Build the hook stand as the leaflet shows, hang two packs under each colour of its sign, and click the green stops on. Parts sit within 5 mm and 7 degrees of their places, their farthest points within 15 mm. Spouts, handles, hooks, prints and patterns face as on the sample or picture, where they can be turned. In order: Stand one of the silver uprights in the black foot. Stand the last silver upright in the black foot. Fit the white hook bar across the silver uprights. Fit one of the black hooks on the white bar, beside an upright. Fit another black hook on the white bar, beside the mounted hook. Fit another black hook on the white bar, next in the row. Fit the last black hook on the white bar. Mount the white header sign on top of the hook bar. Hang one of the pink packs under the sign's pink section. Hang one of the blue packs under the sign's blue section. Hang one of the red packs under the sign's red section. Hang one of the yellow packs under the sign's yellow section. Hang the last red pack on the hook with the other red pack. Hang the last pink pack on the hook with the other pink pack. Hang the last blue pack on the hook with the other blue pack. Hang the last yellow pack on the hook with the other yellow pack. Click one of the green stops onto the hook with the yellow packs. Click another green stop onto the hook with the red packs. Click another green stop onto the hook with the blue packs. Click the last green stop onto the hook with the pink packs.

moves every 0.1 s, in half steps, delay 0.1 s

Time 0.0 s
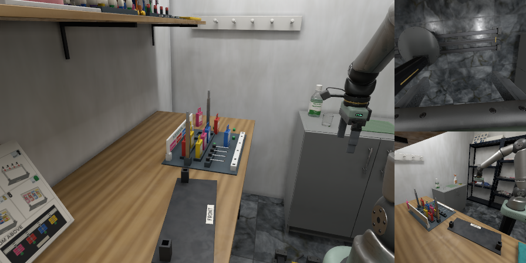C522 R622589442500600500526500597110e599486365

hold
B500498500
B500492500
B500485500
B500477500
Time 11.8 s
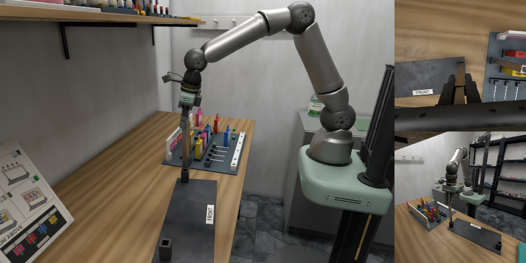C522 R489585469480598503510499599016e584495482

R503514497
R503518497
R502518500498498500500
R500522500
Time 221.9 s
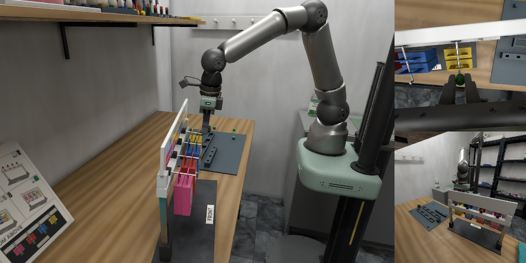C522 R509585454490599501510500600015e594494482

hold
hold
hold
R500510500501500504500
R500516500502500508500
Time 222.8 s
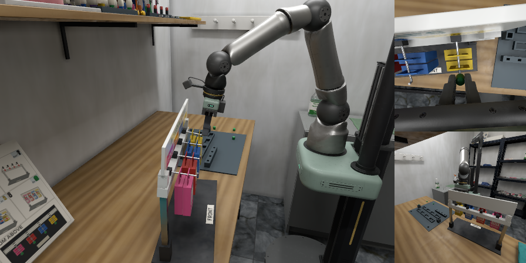C522 R509586454483599501510500600015e596493482

R496526501502500500500
hold
hold
hold
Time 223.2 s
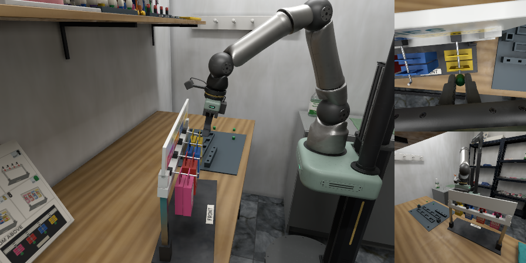C522 R509587454481598502510500600015e597492482

R497510503500500492500
R497500503499500486500
R494492501497500480500
R494486501498500476500
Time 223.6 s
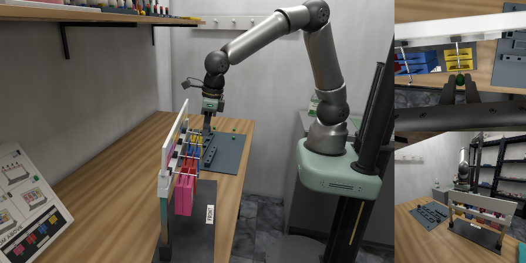C522 R509586454488599501510500600015e595493482

R492484502498500476500
R494484501497500478500
R496492501499500486500
R498498500
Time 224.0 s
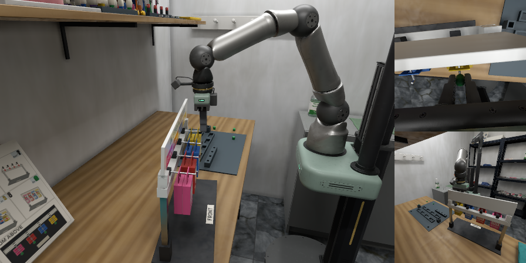C522 R508583455505600499510500600015e587497482

hold
hold
R504506499501500512500
R506510499501500520513
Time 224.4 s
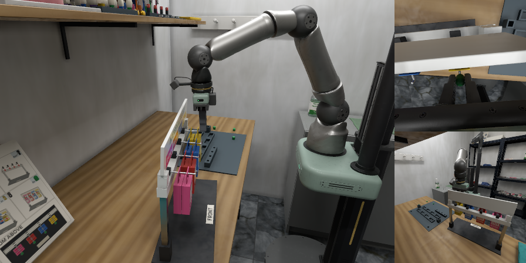C522 R508583455505600500510500600015e586498482

R506508501501500514500
hold
R500502500
R502496500
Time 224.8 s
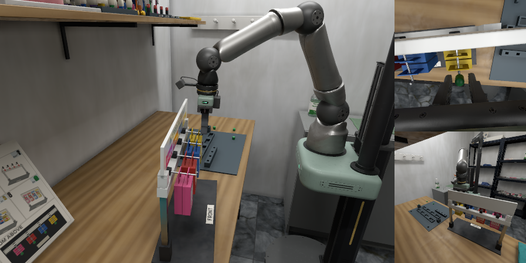C522 R508584455496600500510500600028e591495482

R500486500
R500476502
R508468517
R515468535
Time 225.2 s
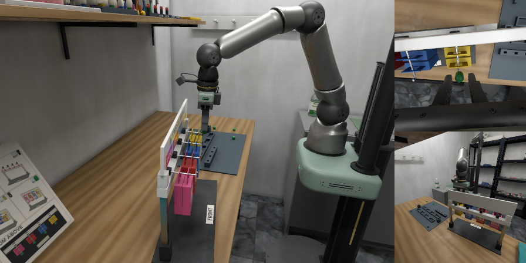C522 R509581455496600501509500600028e592495483

R525486562
R530506579
R535520592500498498500
R537528598501498498508
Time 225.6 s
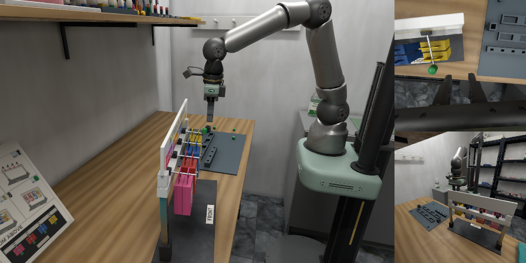C522 R514579469496600500509500600028e599491488

R537532600
R537534598
R537536598500498498500
R535538599
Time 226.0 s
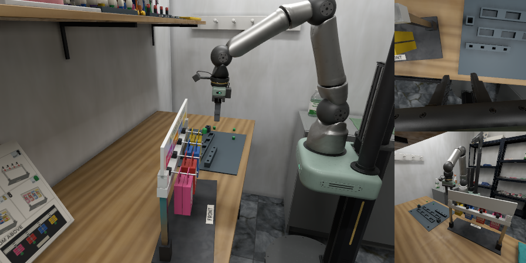C522 R521585489497600501509499600036e605488494

R535540599
R536538596
R536538596501500498500
R534540597501498498500
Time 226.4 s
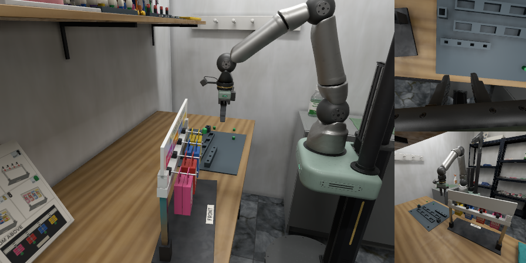C522 R530595513498600500508500600036e607487499

R534542597
R536542596
R534540597
R534542597501498498500
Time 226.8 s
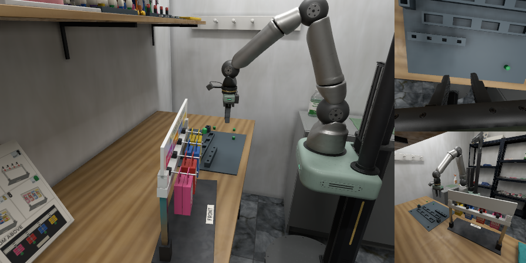C522 R538604534499600501507499600036e604489505

R536544594501496498500
R537546592500496498500
R539550591500496498500
R536556586500494500500
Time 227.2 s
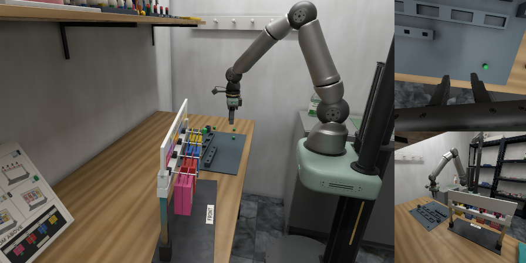C522 R546614555500600500504500600036e599492514

R530560573e469530551
R525562560500496500500
R515550535
R508534517
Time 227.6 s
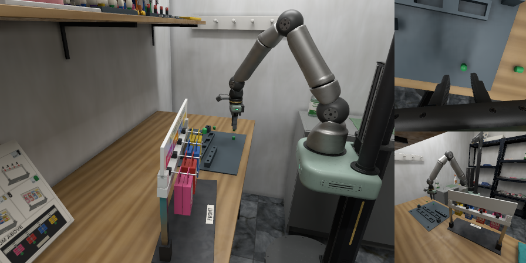C522 R552627570501600500500500600036e592499526

R503516505
hold
hold
hold
R498512500
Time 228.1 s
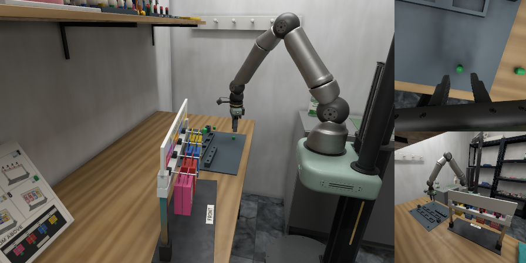C522 R552630571500600500500500600036e590501529

R498526500
R498542500
R500552498
R500546498
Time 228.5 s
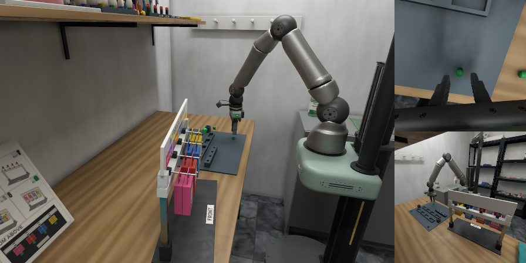C522 R552636571501600500500500600036e587504531

R500532500
R500516500
hold
hold
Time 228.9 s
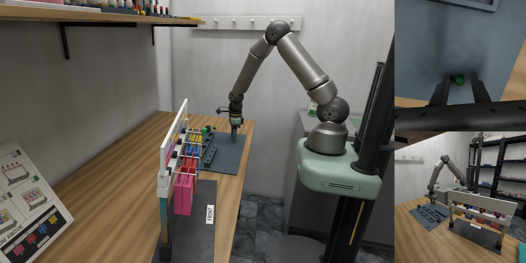C522 R552643571500600500500500600036e584508535

R500498500498500500464
hold
hold
hold
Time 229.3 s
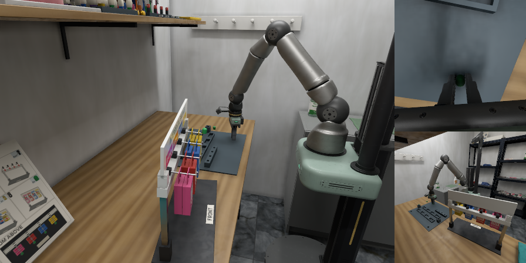C522 R552643571500600499501501600015e584508535

hold
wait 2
R500490498
R498476490
R490464469
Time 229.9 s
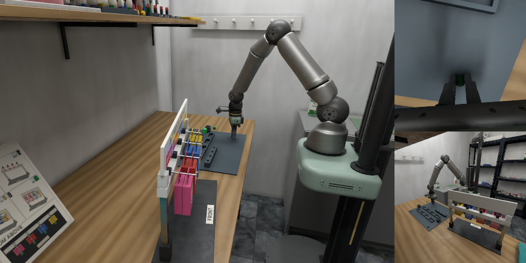C522 R552641571500600500501500600015e585508535

R483458447502502501500
R477454425
R474452412
R473452406500502498500
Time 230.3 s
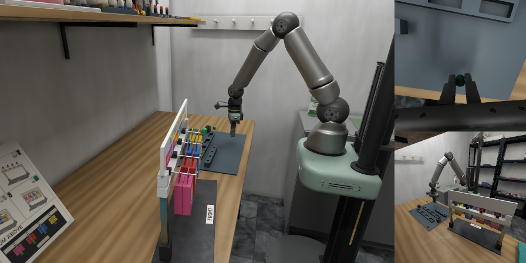C522 R548632558499600501501499600015e588501524

R470452404
R473452406
R473454406500500500500
R472454404
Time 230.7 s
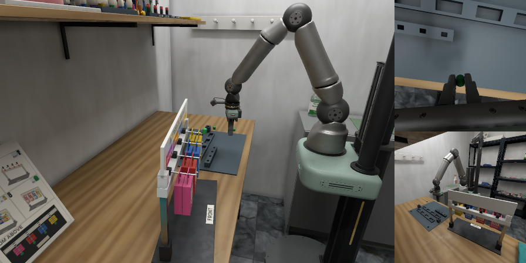C522 R542621537500600501502499600015e593494510

R470454404500502500500
R473454406
R472452404
R472452404502502500500
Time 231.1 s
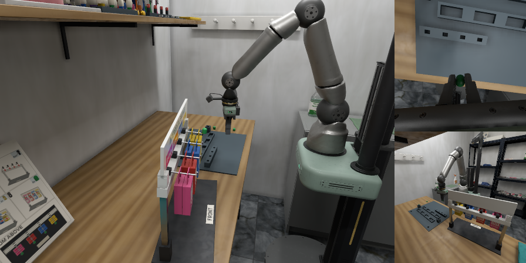C522 R536611516500600501503499600015e599490500

R475452405
R477450405
R479448408
R481444408500502502500
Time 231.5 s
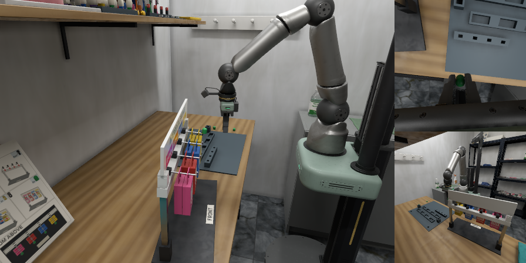C522 R531601497500600503504497600015e604488494

R483444407501504504500
R480452404499504504500
R474464401
R467472399499502502500
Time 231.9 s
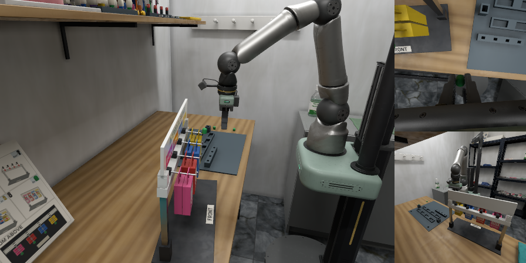C522 R527588474498600503507497600015e607488489

R464476398499502504500
R465478399e472518460
R463478398499500502500
R460480397497500505500
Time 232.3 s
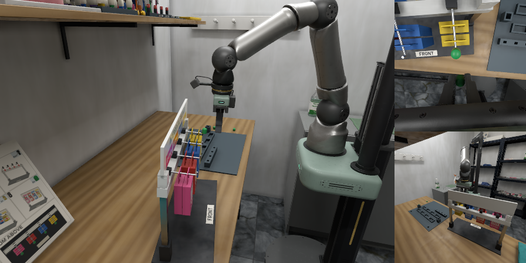C522 R519583451496600502508498600015e601491482

R461482398
R463482398499502502500
R463484398499502502500
R464488406499502504500
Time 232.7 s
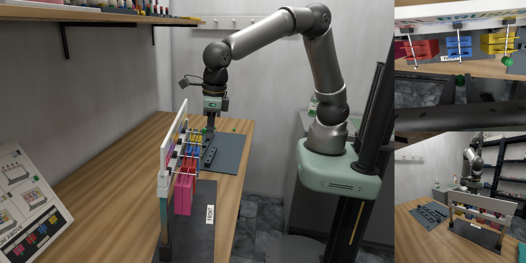C522 R511579428494600501509499600015e592497472

R467492417
R475498438499500502500
R485502463499500502500
R494500483
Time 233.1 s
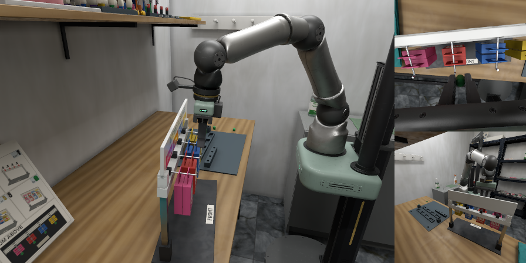C522 R505577413492600501509499600015e584506462

hold
hold
hold
hold
R502520500
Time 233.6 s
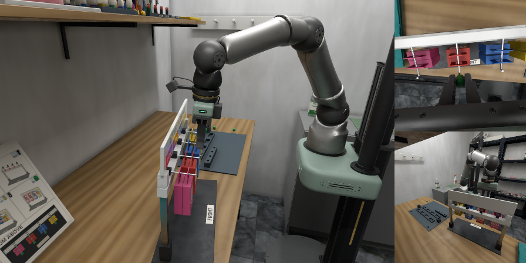C522 R504577411491600501509500600015e584507461

R501538498
R501536498
R500522500
R500516500501500504500
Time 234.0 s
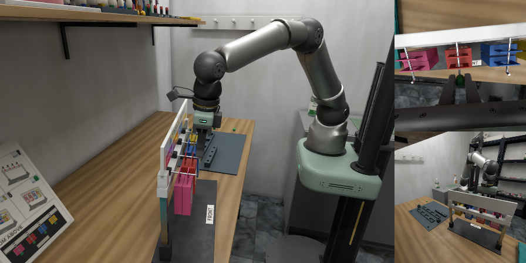C522 R504584411491600501509500600015e583508460

R500516500501500506500
hold
R500504500500500502500
hold
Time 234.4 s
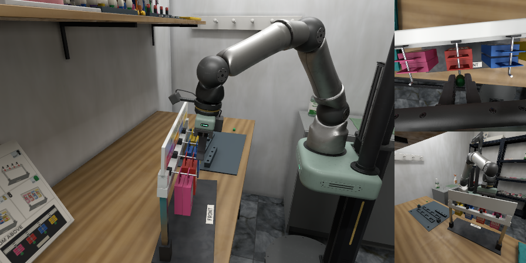C522 R504586411489599501509500600015e584507460

hold
R500510502501500504500
R500516502501500506500
R500518500501500506500
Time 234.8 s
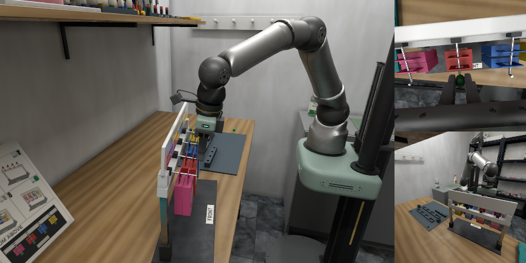C522 R505586411486599501509500600015e585507460

R498522500501500506500
R499524502501500504500
R499526502500500502500
hold
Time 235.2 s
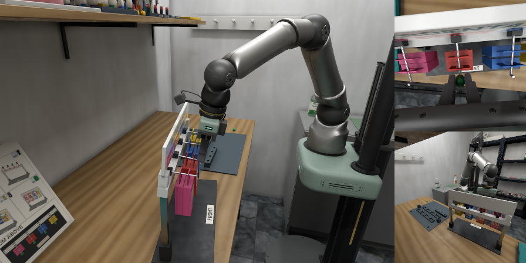C522 R505587410481598501510501600015e587505460

R499524502502500500500
hold
hold
R497510503502502491500
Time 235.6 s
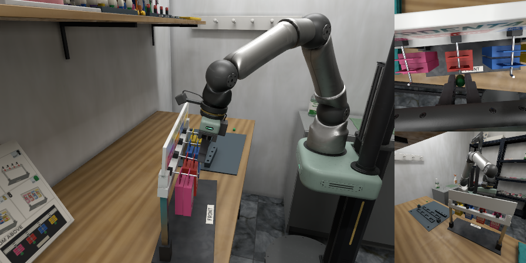C522 R505587410480598501509501600015e587505460

R496498501501502485500
R492492502499500480500
R492486502498500476500
R490484502498500476500
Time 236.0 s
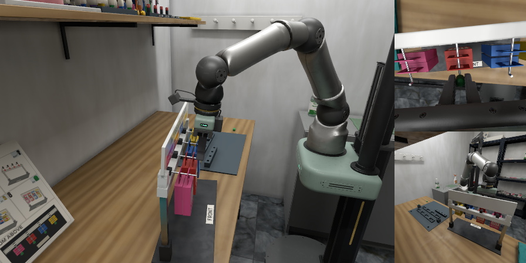C522 R505586410490599501510500599015e583508460

R494484501497500478500
R496490501
R498496500499500496500
hold
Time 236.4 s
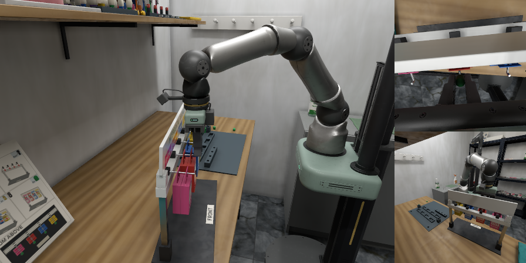C522 R503583411505600499510500599015e576514460

hold
hold
R502506500503500512500
R506512499503500522513
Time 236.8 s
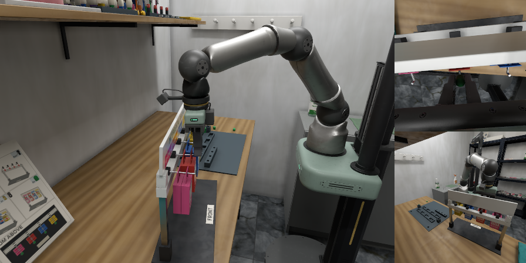C522 R503583411504600499510500599015e576514460

hold
hold
R498504500500500502500
R502500500
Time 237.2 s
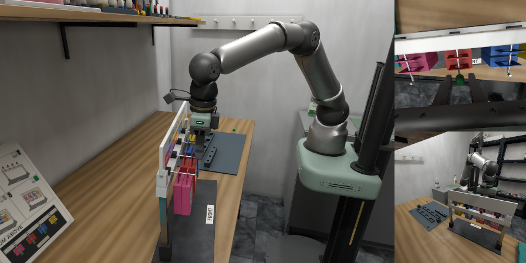C522 R504584411495600501510500599028e581510460

R502488500
R500476502
R503468514
R505468530
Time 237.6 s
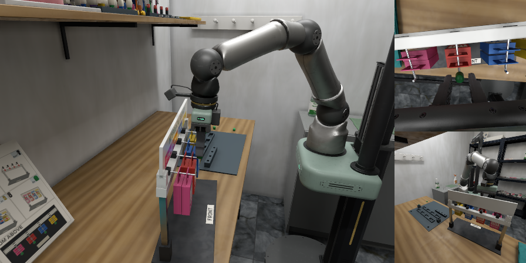C522 R504581411494600501510500599028e582509460

R508476558500498500500
R512484582
R514492598
R515496603
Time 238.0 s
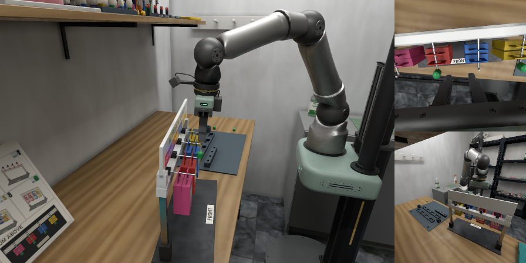C522 R506576425494600501509500600028e586502467

R516498605
R514500606500498500508
R514502606
R514504606
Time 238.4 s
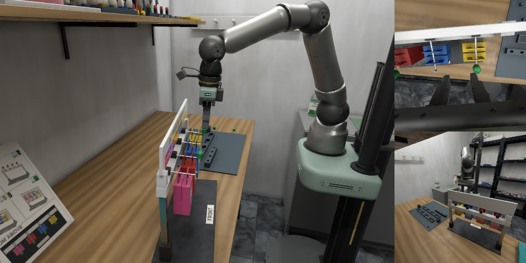C522 R509576448494600500508500600036e594495478

R513506604502500501500
R513508604502498501500
R513510604
R511514604500498500500
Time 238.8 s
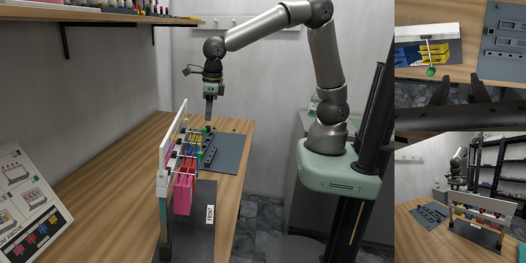C522 R512577472493600501507500600036e600491487

R510524600500498502500
R510532599501498504500
R509542595501496504500
R506552591501496504500
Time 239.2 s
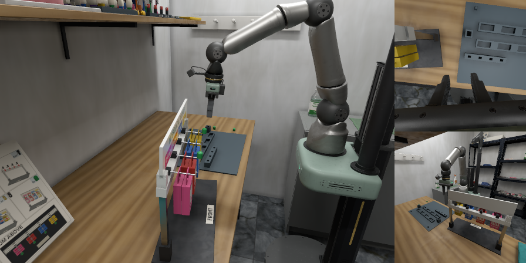C522 R514583494491600501506500600036e603489493

R508554591501496504500
R510552590
R513548594500498502500
R513546594500498502500
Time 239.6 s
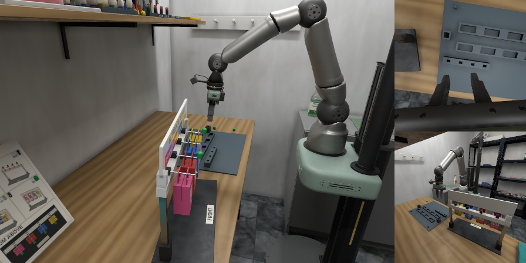C522 R516595514489599501503499600036e600490498

R515542595500498502500e478510528
R516540597e477512530
R514538598500500502500e479516538
R514536599e480518544
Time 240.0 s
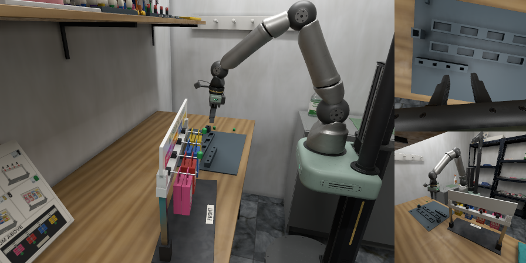C522 R519604535488599501502500600036e595493505

R516534597500500502500e479520548
R516534597e479522550
R516534599500500502500e480524554
R516534599e481528556
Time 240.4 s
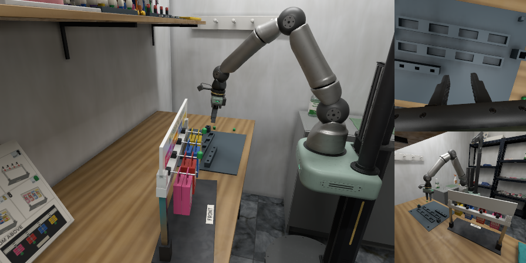C522 R522612557487599501502500600036e590497516

R516534597e483530558
R516534597500498500500e484534562
R516534599e487536563
R516534599500500502500e491540562
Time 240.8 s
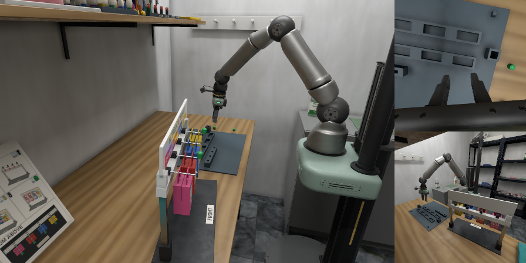C522 R526620579486599500501500600036e586504529

R516534599e492544562
R516534597
R514534589
R511532578500500502500
